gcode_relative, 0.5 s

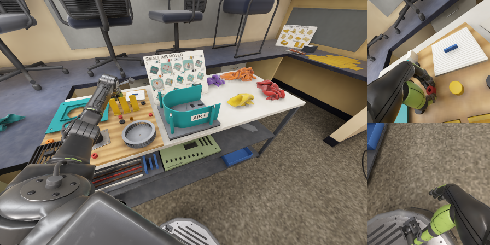R 141 -260 349, 16 70 -69, 54 -65 -53, 96, tips 15 -12 123, 21 106 124, 4 106 125, -13 107 122, -28 104 102. L 525 681 799, 1 0 -100, -55 -83 -1, 13, tips 16 -30 124, 24 -56 125, 6 -59 126, -10 -40 62, -21 -39 56. Base. Head 25 44. Camera 94 37 1274, 65 31 -70, 43 -90 0

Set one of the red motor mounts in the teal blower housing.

T2 G91 G1 X-0.1 Y-0.6 Z57.9 A0.0 B0.0 C0.0 S0.1
T2 M100 (middle) 0.2 1.1 -0.4
T2 M100 (ring) 0.2 -0.8 -3.4
T2 M100 (little) -0.5 -0.6 -2.1
